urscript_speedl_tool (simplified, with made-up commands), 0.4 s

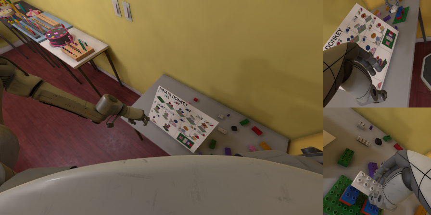R 382 761 45, 0 100 1, 66 0 75, 25, tips 15 30 133, 25 71 135, 6 71 135, -11 47 60. L -133 654 265, 0 100 0, -100 0 -7, 42, tips 14 -22 134, 26 -80 135, 7 -80 135, -11 -43 71. Base. Camera 852, 0 87 50, 100 0 0

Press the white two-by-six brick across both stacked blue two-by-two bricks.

right: speedl(in_tool([0.002, -0.036, 0.024, 0.01, -0.01, 0.05]), a=5)
right: rq_move(229)
right: set_thumb([0.000, 0.000, 0.000])
right: set_index([0.000, 0.000, 0.000])
right: set_middle([0.000, 0.000, 0.000])
right: set_ring([0.000, 0.000, 0.000])
left: speedl(in_tool([0.000, 0.000, 0.000, 0.00, 0.00, 0.00]), a=5)
left: rq_move(151)
left: set_thumb([0.000, 0.000, 0.000])
left: set_index([0.000, 0.000, 0.000])
left: set_middle([0.000, 0.000, 0.000])
left: set_ring([0.000, 0.000, 0.000])
set_base([0.000, 0.000, 0.000])
